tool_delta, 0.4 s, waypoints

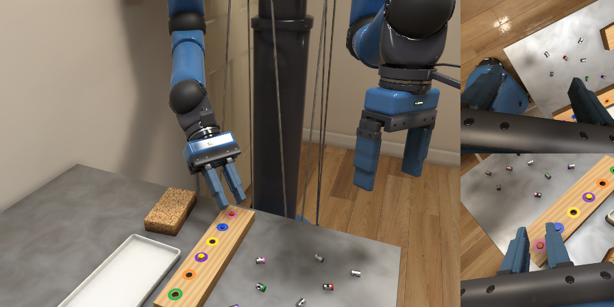R -10 406 552, 37 63 -68, -88 0 -47, 26. L 222 293 453, -4 99 -16, -86 -12 -49, 94. Camera 464, -1 49 87, 100 3 0

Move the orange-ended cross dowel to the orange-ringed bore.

R487500510 L500500500
